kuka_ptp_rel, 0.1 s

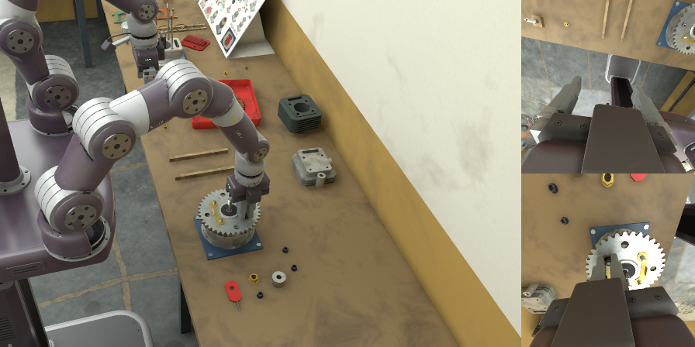R joints -15 32 32 84 0 32 100, 463 -84 108, 0 0 -100, -100 -9 0, 12. L joints 8 -19 22 126 0 50 -8, 286 221 311, 1 1 -100, -1 -100 -1, 94. Torso joints 798. Base. Camera 88 -1007 1199, 29 66 -69, 94 -32 9

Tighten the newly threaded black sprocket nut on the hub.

R: PTP_REL {A1 0.00, A2 0.02, A3 0.00, A4 -0.02, A5 -0.01, A6 0.04, A7 9.08}
R: GRIP(0.0)
